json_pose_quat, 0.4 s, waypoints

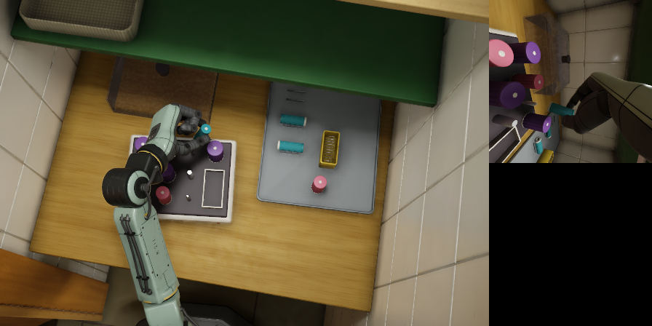R 544 304 1008, 57 -47 -67, 66 75 3, 6, tips 20 39 149, 22 75 150, 8 54 76, -13 51 68. Base. Camera 261 -8 2273, 21 15 -97, 57 -82 0
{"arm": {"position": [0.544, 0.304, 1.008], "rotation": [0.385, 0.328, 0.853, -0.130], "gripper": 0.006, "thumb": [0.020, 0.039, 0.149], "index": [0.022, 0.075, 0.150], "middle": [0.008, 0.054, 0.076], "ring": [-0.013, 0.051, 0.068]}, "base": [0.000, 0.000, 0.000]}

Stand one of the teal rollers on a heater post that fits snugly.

{"arm": {"position": [0.518, 0.310, 0.998], "rotation": [0.426, 0.298, 0.841, -0.152], "gripper": 0.000, "thumb": [0.022, 0.057, 0.143], "index": [0.024, 0.058, 0.144], "ring": [-0.013, 0.050, 0.068]}}
